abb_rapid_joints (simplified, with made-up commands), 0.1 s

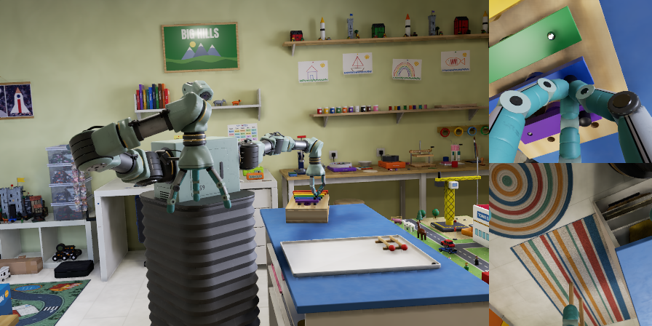R joints 111 51 -85 105 -122 136 97, 444 -278 329, 0 0 -100, 0 100 0, 142, tips 0 -82 147, 71 41 147, -71 41 147. L joints 84 125 -101 44 -105 96 -68, -134 811 130, 0 2 -100, 72 69 1, 0, tips 0 6 147, 8 -5 148, -6 -5 147. Torso joints 362. Base. Camera 1430 -914 557, -77 62 -11, 63 77 -5
T_ROB_R: MoveAbsJ [110.8,51.1,-85.0,105.2,-122.0,135.7,96.6], v10, fine, tool0;
T_ROB_R: g_MoveTo 142.1;
T_ROB_R: Set_thumb [0.0,-81.8,146.7];
T_ROB_R: Set_index [70.7,40.8,146.7];
T_ROB_R: Set_middle [-70.7,40.8,146.7];
T_ROB_L: MoveAbsJ [84.0,125.1,-101.3,44.4,-105.0,96.4,-67.5], v10, fine, tool0;
T_ROB_L: g_MoveTo 0.0;
T_ROB_L: Set_thumb [0.0,5.9,147.3];
T_ROB_L: Set_index [7.5,-5.2,147.6];
T_ROB_L: Set_middle [-6.1,-4.6,147.0];
Set_torso [361.6];
Set_base [0.0,0.0,0.0];

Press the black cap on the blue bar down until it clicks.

T_ROB_R: MoveAbsJ [110.9,51.2,-85.1,105.0,-122.0,135.7,96.3], v30, fine, tool0;
T_ROB_R: Set_index [70.7,40.8,146.8];
T_ROB_L: MoveAbsJ [82.0,125.4,-100.4,45.0,-104.4,97.7,-67.9], v80, fine, tool0;
T_ROB_L: Set_thumb [0.0,-2.6,143.6];
T_ROB_L: Set_index [-2.6,1.4,141.9];
T_ROB_L: Set_middle [2.5,1.4,141.9];
Set_base [-0.1,0.1,0.0];
